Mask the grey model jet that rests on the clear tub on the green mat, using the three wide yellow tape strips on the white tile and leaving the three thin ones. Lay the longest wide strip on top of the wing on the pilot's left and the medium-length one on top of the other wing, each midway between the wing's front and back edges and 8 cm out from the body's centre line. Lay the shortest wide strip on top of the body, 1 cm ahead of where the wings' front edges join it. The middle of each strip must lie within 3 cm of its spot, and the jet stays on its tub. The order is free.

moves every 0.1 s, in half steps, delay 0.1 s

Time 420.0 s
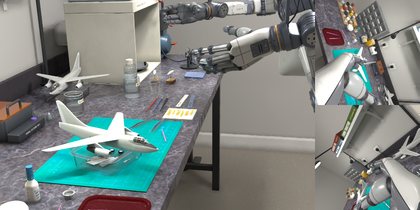C518 R519542638476497403403500524096t515488623i521606624m504606625r487607622l472604602e611549715 L531545507433503574568463563096t515512623i521394624m504394625r487393622l472396602e606589519

hold
Lm500502500
Li498500500m500519499r500511501l500502501
Li496500500m500544485r500542494l502524507
Li495500500m502555462r502563467l506554496
Lm502541456r503551448l507561468
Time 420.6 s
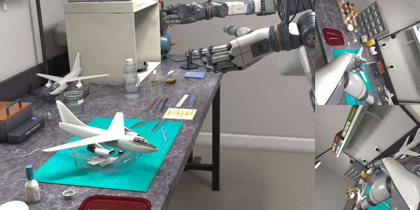C518 R519542638476497403403500524096t515488623i521606624m504606625r487607622l472604602e611549715 L531545507432503574568463563080t515512623i517394624m504439609r488437614l474423609e606589519

Li498500500m502518469l505539455
Ll501511465
Lm500501494l500499484
Lt500499500i500501500m500500495r500499495l500499494
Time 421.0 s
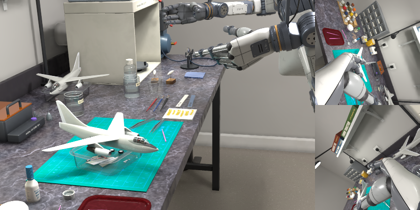C518 R519542638476497403403500524096t515488623i521606624m504606625r487607622l472604602e611549715 L531545507432503574568463563071t515512623i516395624m506457579r490460571l478462564e606589519

L496504510498504502500t500488501i500511501l501500497
L492512526494508506500t500486501i500512501
L486518542488514510500t500487499i500515495r500500499
L482522554484520512500t500489493i500514488
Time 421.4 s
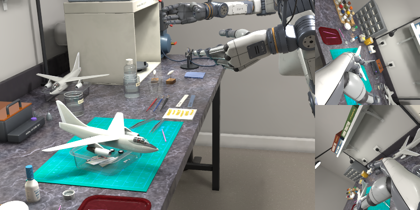C518 R519542638476497403403500524096t515488623i521606624m504606625r487607622l472604602e611549715 L529547512437504577573469561051t515498624i516409624m506456574r490459566l479461560e606592523

L480524556482524514500t500487485i500513483
L480526556480526516500t501489485i501510488
L482524552480528518500t501489489i501510494
L482522550480528518500t501488495i501510499
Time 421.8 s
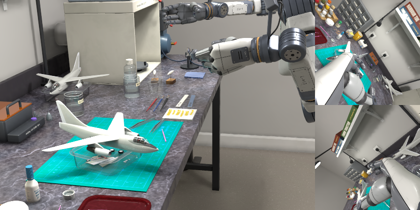C518 R519542638476497403403500525096t515488623i521606624m504606625r487607622l472604602e611549715 L526552523450509586585484551030t516485610i516424608m506456574r490460566l479461560e603595527

L482522548478528516500t501485498i501512500
L484520546478528516500t501490499i501505500
L484518544480526516500i501505500
L484518542480526518500i500504500
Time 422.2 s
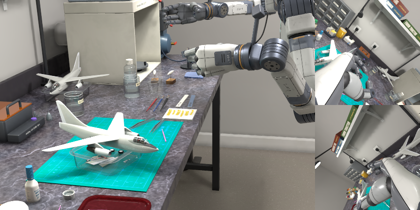C518 R519542638475497403403500525096t515488623i521606624m504606625r487607622l472604602e611549715 L522558535469519593595504530009t517470606i518435608m506457574r490460566l479461560e598597530

L484520540478528518500t499504500i500504499l500500499
L486518540478528516500t500495497i502512495m500500498r500500497l500500498
L486518540480526516500t500499500i500503499m500500501r500500499l500500499
L486518540480526518500t501491497i501507497m500500498r500500498l500500499
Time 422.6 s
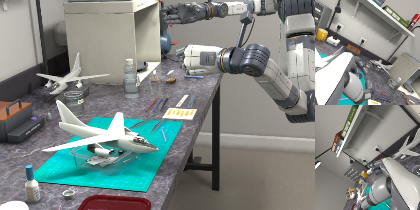C518 R519542638475497403403500525096t515488623i521606624m504606625r487607622l472604602e611549715 L519562544486531594598519508002t517468605i519444605m506457573r490460565l479461559e593596529

L486518540478526518500t500500502i499494503m500500501r500500501l500500501
L486518540478528516500t500501501i499495502
L486518538480526516500
L486516538480526516500r500500501
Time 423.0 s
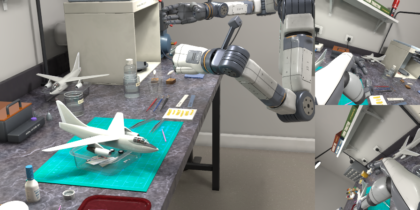C518 R519542638475497403403500525096t515488623i521606624m504606625r487607622l472604602e611549715 L517567552500545589594531484005t517467606i518439608m506457574r490460566l479461559e587595528

L488518540478528518500
L488518538480526518500
L488518538480526518500
L488518538480526516500
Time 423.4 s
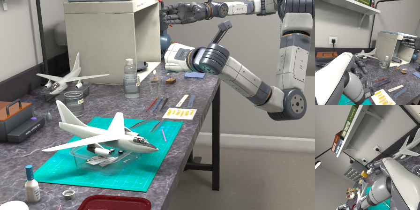C518 R519542638475497403403500525096t515488623i521606624m504606625r487607622l472604602e611549715 L515571560511559580583538460005t517468606i518438608m506457574r490460566l479461559e580593526

L488520540478528516500
L488520538478526516500
L490520538480526518500
L490520538480526518500
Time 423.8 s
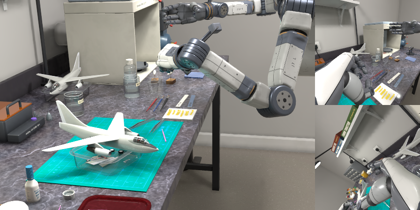C518 R519542638475497403403500525096t515488623i521606624m504606625r487607622l472604602e611549715 L513576567517572568570539440005t517468606i518438608m506457574r490460566l479461559e574590526

L488522540480528518500
L488524540480528518500
L490524540480526518500
L490524542478526518500
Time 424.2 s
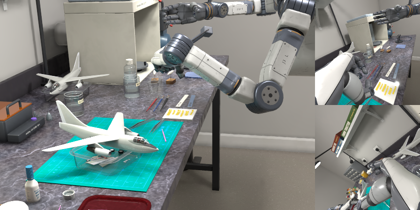C518 R519542638475497403403500525096t515488623i521606624m504606625r487607622l472604602e611549715 L510582576520585550548536420005t517468606i518438608m506457574r490460566l479461559e565587528

L490526542480526516500
L490530542480526516500
L490532542480526518500
L490532544480528518500
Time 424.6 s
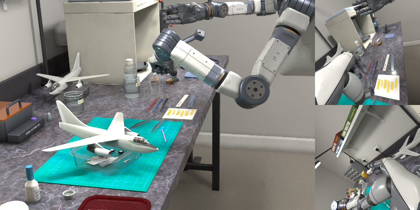C518 R519542638475497403403500525096t515488623i521606624m504606625r487607622l472604602e611549715 L508588584518593534529528408005t517468606i518438608m506457574r490460566l479461559e559585531

L490536544480528518500
L490540546480526518500
L490544548480526518500
L490550548480526518500
